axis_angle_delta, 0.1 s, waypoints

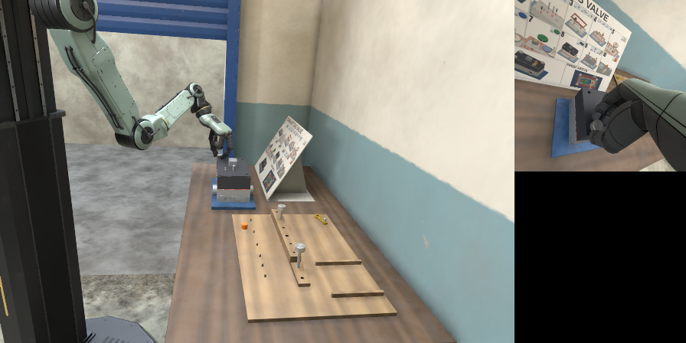R 306 521 942, 0 0 -100, 98 -21 0, 18, tips 20 35 148, 31 73 150, 8 73 150, -13 52 68. Base. Camera 748 -782 1343, -20 92 -32, 97 23 7

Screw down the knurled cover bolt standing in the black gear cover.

position: -0.1 0.0 0.0; rotation: -0.05 0.06 1.00 2.8; gripper: 1.8; thumb: 0.0 0.0 0.0; index: 0.0 -0.1 0.0; middle: 0.0 0.0 0.0; ring: 0.0 -0.1 0.0
base: 0.0 0.0 0.1
